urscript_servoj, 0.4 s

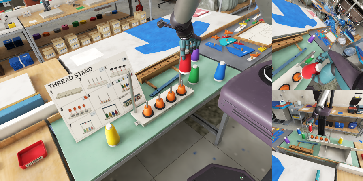R joints -53 40 -44 118 -23 27 103, 468 8 253, 0 -1 -100, 43 -90 1, 38, tips 15 19 124, 24 72 126, 6 72 125, -10 42 56, -22 42 51. Torso joints 845. Base. Camera -110 528 690, 71 -29 -64, -46 -88 -11
servoj([-0.9334, 0.7005, -0.7729, 2.0638, -0.3986, 0.4724, 1.7906])
rq_move(154)
set_thumb([0.015, 0.019, 0.124])
set_index([0.024, 0.072, 0.126])
set_middle([0.006, 0.072, 0.125])
set_ring([-0.010, 0.042, 0.056])
set_little([-0.022, 0.042, 0.051])
set_torso([0.845])
set_base([0.000, 0.000, 0.0000])

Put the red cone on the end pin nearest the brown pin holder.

servoj([-0.9235, 0.7995, -0.7198, 2.0271, -0.3393, 0.4558, 1.8425])
rq_move(193)
set_thumb([0.015, 0.031, 0.122])
set_index([0.023, 0.066, 0.124])
set_middle([0.006, 0.065, 0.123])
set_little([-0.021, 0.041, 0.051])
